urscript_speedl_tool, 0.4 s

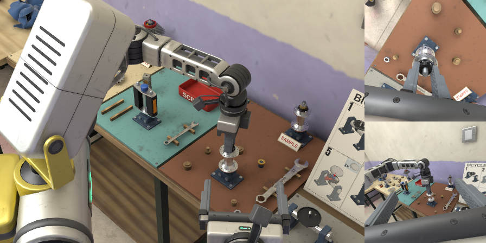R 99 644 554, 9 8 99, 100 -3 -9, 110. L 117 906 935, 0 100 0, 31 0 95, 23. Base. Camera 1035, 0 66 75, 100 1 0

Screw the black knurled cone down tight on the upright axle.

speedl(in_tool([0.000, 0.000, 0.000, 0.00, 0.00, 0.00]), a=5) # right
rq_move(0) # right
speedl(in_tool([0.000, 0.000, 0.000, 0.00, 0.00, -0.19]), a=5) # left
rq_move(210) # left
set_base([0.000, 0.000, 0.000])
